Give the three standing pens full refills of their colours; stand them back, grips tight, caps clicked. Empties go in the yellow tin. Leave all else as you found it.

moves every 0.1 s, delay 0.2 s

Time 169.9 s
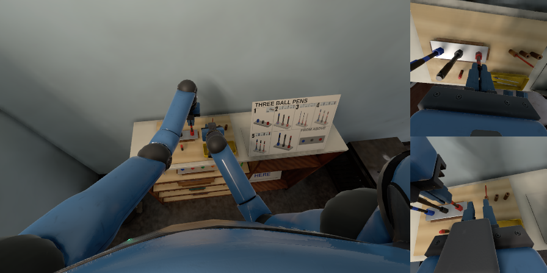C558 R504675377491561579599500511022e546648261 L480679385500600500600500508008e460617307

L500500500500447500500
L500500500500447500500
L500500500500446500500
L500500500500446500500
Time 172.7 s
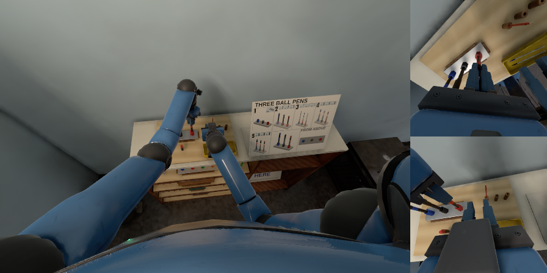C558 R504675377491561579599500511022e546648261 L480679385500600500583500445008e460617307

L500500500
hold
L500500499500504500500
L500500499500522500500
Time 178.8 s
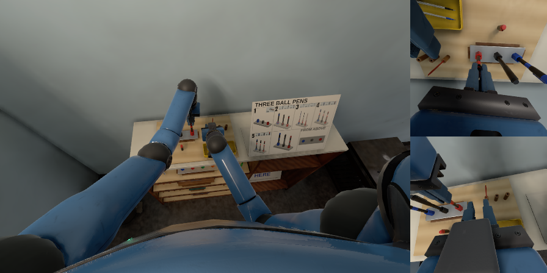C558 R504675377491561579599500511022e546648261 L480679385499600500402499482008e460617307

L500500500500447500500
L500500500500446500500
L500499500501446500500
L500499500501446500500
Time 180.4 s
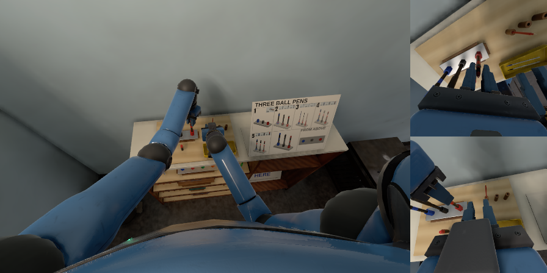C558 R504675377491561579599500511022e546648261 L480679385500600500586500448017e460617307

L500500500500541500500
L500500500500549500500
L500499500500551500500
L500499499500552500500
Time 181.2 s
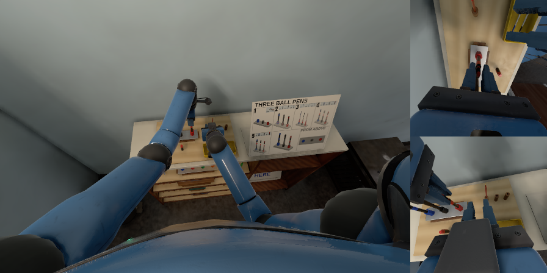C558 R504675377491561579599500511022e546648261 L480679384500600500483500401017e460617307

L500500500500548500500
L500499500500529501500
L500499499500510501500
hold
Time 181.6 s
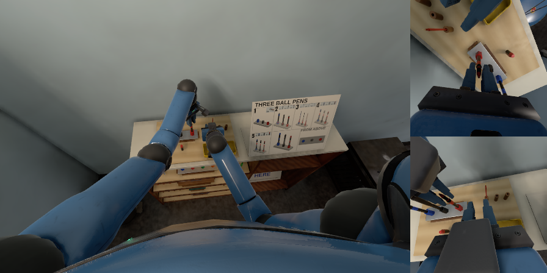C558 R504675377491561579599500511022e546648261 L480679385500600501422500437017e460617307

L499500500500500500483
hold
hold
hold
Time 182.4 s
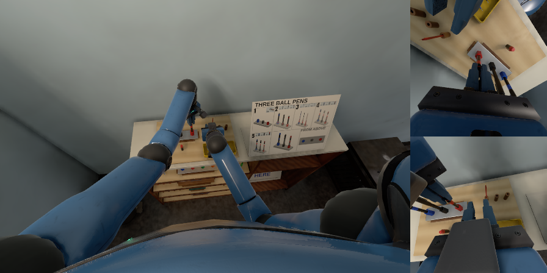C558 R504675377491561579599500511022e546648261 L480678385499600501420500440008e460617307

L500499500500459500500
L500499500500451499500
L500499500500449499500
L500500500500449500500
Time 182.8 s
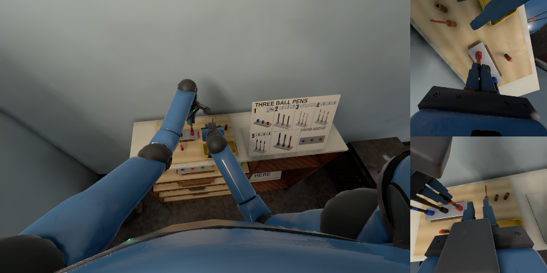C558 R504675377491561579599500511022e546648261 L480678385499600500460500408008e460617307

L500499500500449500500
L501499500501449500500
L500499500501448500500
L500499500500449500500
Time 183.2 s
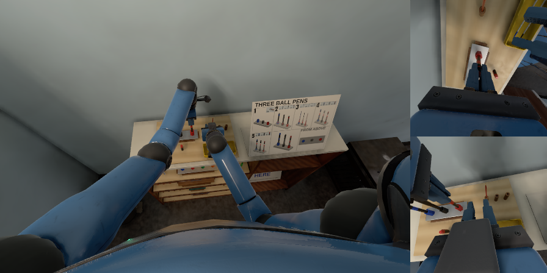C558 R504675377491561579599500511022e546648261 L480678385499600500536500407008e460617307

L500499499500452500500
L500497500500470500500
L500493500500490500500
L500488500
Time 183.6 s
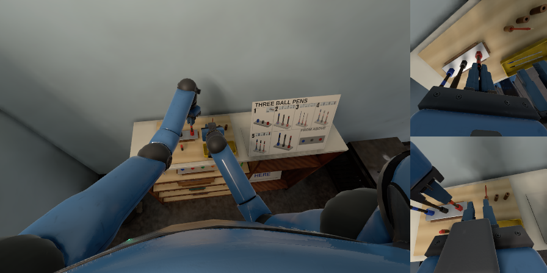C558 R504675377491561579599500511022e546648261 L480678384499600500585500447008e460617307

L500484499
L500478499
L500474500500500500500
L500478500
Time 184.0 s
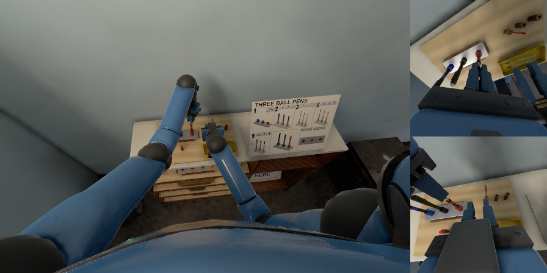C558 R504675377491561579599500511022e546648261 L480671384500600500585500448008e460617307

L500485499
L500492500
L500497500
hold
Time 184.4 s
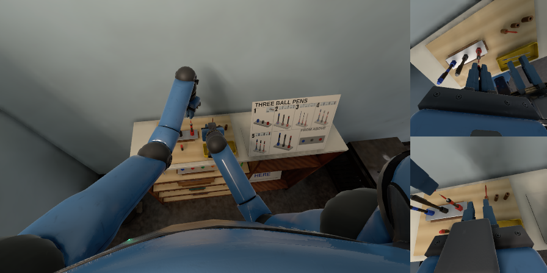C558 R504675377491561579599500511022e546648261 L480664385500600500585500448008e460616308

hold
L489500499500498500500
L476500497500496500500
L465500495500494500500
R497499500 L457500495500493500500
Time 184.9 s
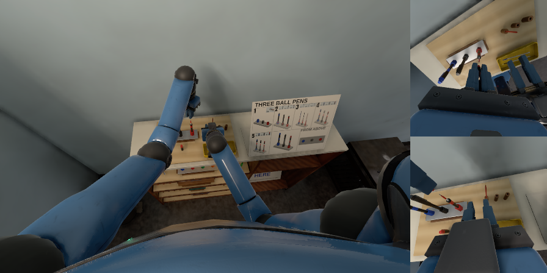C558 R504675377491561579599500511022e545648261 L476663384499600500587501450008e457618307

R488499500 L452500494500493500500
R477500499 L452499494500492500500
R467501499499500501500 L456500494500493500500
R462501500 L462500495500494500500
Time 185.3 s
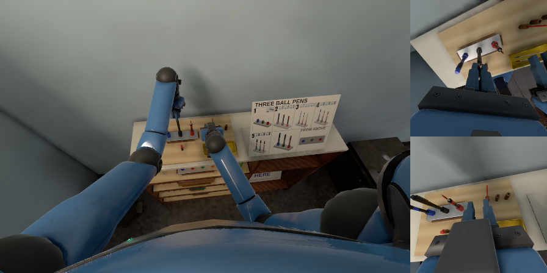C558 R500674377491561579599500511022e544648263 L458663382500600500591500459008e448623304

R464501502 L472500497500495501500
R471501504 L482500498500497501500
R480501508 L491500499
R489501511
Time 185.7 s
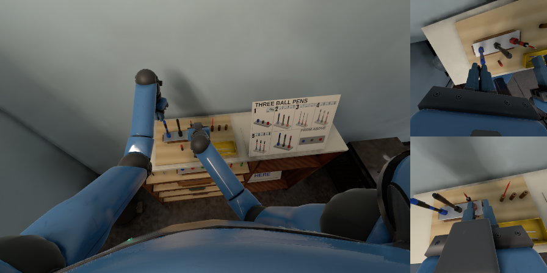C558 R485675378491562578599500511022e538646269 L443664380500600501594500467008e443624302

R495501513 L501499500
R497502515
R498502515
R499501512
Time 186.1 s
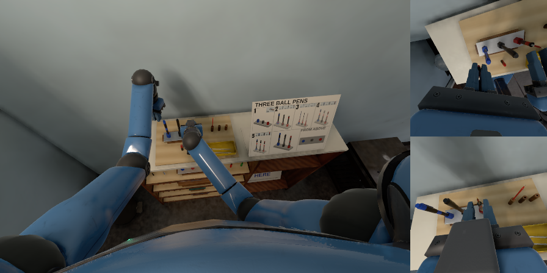C558 R480676383491562578599500511022e533645274 L441664380499600500595501468008e442624302

R499500507
hold
hold
R501499499500500500478
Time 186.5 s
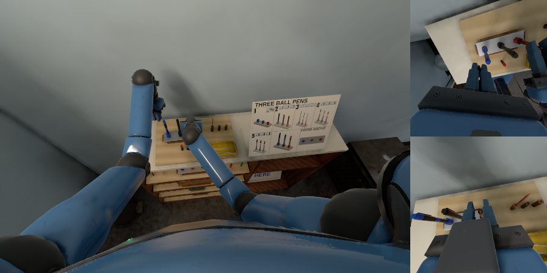C558 R480676387491562578599501511022e532644277 L442664380499600500595501468008e442624302

hold
hold
R500500500
hold
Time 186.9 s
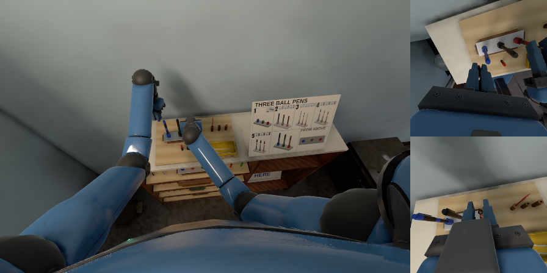C558 R480676387491562578599501511021e532644277 L442664380499600501595501468008e442624302

hold
hold
hold
R500488500
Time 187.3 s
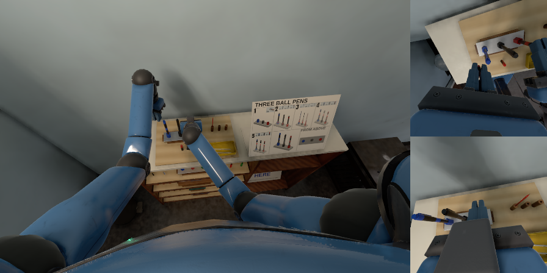C558 R480676387491562578599501511003e532644277 L442664380499600500595501468008e442624302

R500475500
R500466500
R500462500
R500459500
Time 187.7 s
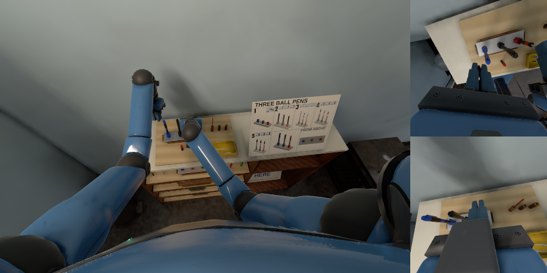C558 R480667387491562578599501511003e532643278 L442664380499600500595501468008e442624302

R500459500
R500463496499499499500
R501468490497496496500
R502481480493490491500
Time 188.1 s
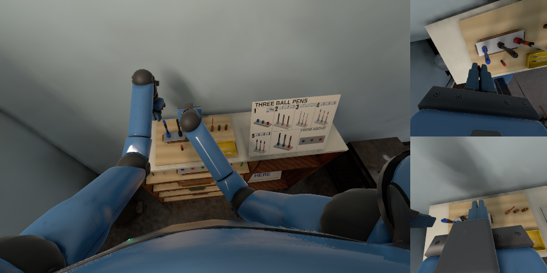C558 R480650387491562578599500512003e529642281 L442664380499600500595501468008e442624302

R503495472488485487500
R506508471485482484500
R509518475485480483500
R513527481485480483500
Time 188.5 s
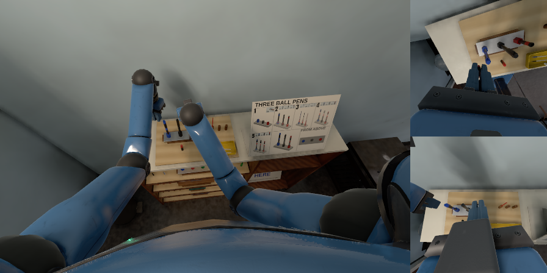C558 R481646376488575565593486533003e529641282 L442664380499600500595501468008e442624302

R515532486484480483500
R516534489484481484500
R517534489485481484500
R518533489485481483500
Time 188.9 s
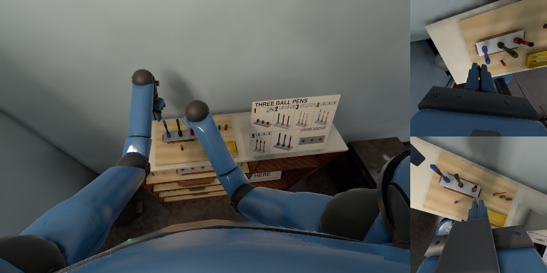C558 R487659369493590542574476563003e530641284 L442664380499600501595501468008e442624302

R518532489485481483500
R518532489485480484500
R518532490485480484500
R519531490486481483500
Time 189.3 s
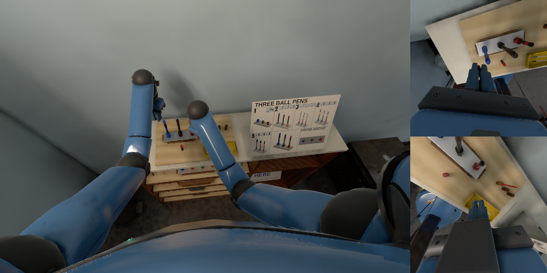C558 R495674365507598520545479587003e530640287 L442664380499600501595501468008e442624302

R518530490486481484500
R516527491487483485500
R515523493489485487500
R511517495492489491500
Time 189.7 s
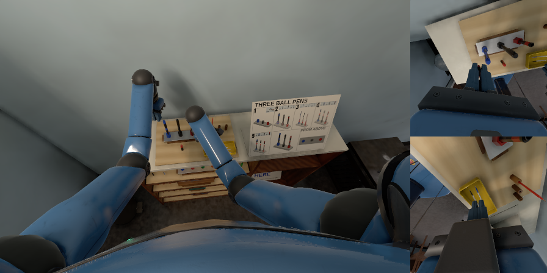C558 R503687360527596504515492599003e528638290 L442664380499600500595501468008e442624302

R507511497494493494500
R504505498497496497500
hold
hold
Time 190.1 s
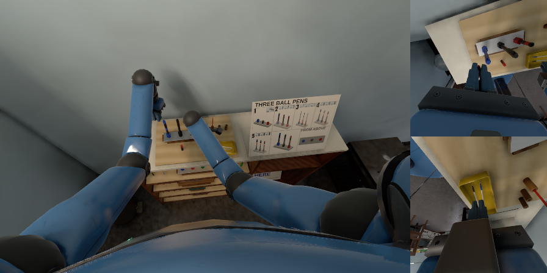C558 R507693359537593499502501600003e526637291 L442664380499600500595501468008e442624302

hold
R503508501501500499500
R505516501
R504518501
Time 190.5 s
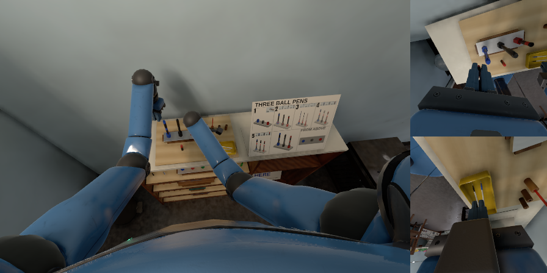C558 R507694359538593499502500600003e526637291 L442664380499600500595501468008e442624302

R501514500500500500517
R500508500
hold
hold
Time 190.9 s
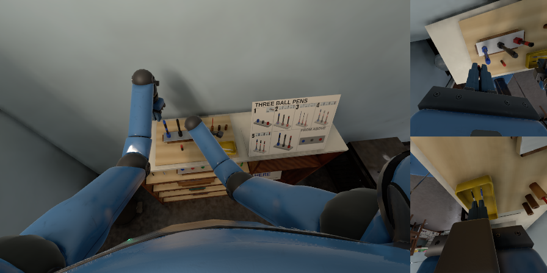C558 R508701359538592499502500600003e526637292 L442664380499600500595501468008e442624302

hold
hold
hold
hold
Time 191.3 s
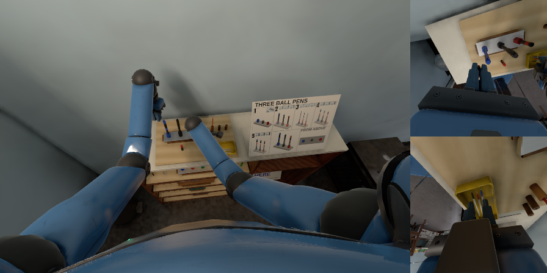C558 R508701359538593499502500600020e527637292 L442664380499600500595501468008e442624302

R500488500
R500476500501500501500
R500472503503503503500
R500475507506508506500
R500483509510513511500
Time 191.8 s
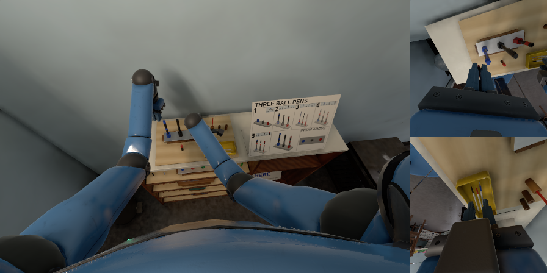C558 R508693360536593501504498600020e528638290 L442664380499600500595501468008e442624302

R499491509513518515500
R499495510515520517500
R499496510515520517500
R499496511515520517500
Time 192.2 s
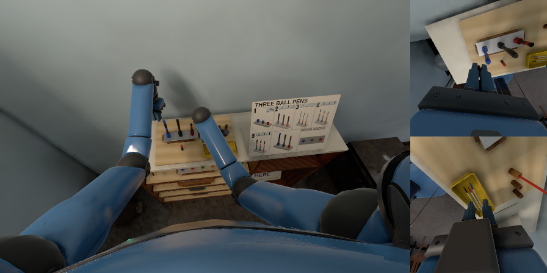C558 R508687364518598512530483594020e533641286 L442664380499600500595501468008e442624302

R499495513516519517500
R499495513516519517500
R500495513515520517500
R501494513515520517500
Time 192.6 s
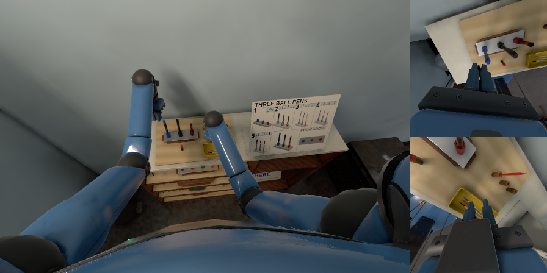C558 R507685370499595533562475575020e539644278 L442664380499600500595501468008e442624302

R501494513516519517500
R501494513516519517500
R502494513515520517500
R503494513515520517500
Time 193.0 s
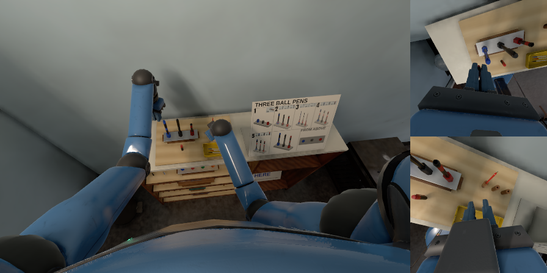C558 R508683376489582555586480547020e543647269 L442664380499600500595501468008e442624302

R502494513516519516500
R502495514513516514500
R501498514510512511500
R500501516506507506500
